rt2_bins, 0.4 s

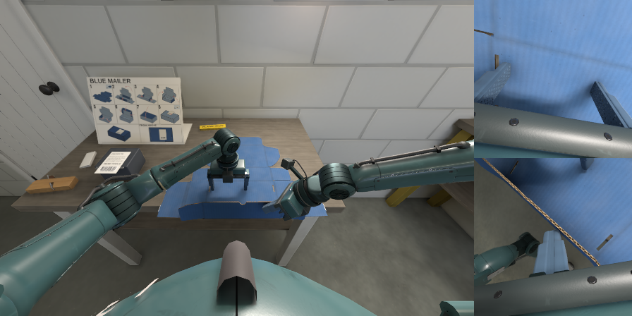R 370 -90 907, 16 57 -80, 79 -57 -25, 0. L 490 29 855, 1 0 -100, 1 -100 0, 110. Base. Head 0 43. Camera 110 0 1351, 73 0 -68, 0 -100 0

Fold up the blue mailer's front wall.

0 111 119 139 151 145 68 254 127 127 144 127 128 89 0 128 128 128 128 128
